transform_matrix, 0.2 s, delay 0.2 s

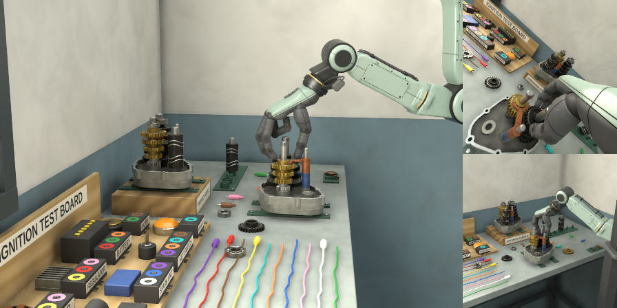R 370 286 136, 1 -1 -100, 82 57 0, 41, tips 18 25 148, 30 83 149, 8 89 150, -13 52 67. Base. Camera -426 1607 457, 57 -79 -21, -81 -59 0
matrix: -0.566 0.824 0.011 0.370 0.824 0.566 -0.007 0.286 -0.012 0.005 -1.000 0.136; gripper: 0.041; thumb: 0.018 0.025 0.148; index: 0.030 0.083 0.149; middle: 0.008 0.089 0.150; ring: -0.013 0.052 0.067
base: 0.000 0.000 0.000

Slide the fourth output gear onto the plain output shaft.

matrix: -0.566 0.824 0.010 0.370 0.824 0.566 -0.007 0.286 -0.012 0.005 -1.000 0.136; gripper: 0.056; thumb: 0.019 0.015 0.149; index: 0.031 0.096 0.150; middle: 0.009 0.097 0.150; ring: -0.013 0.049 0.077
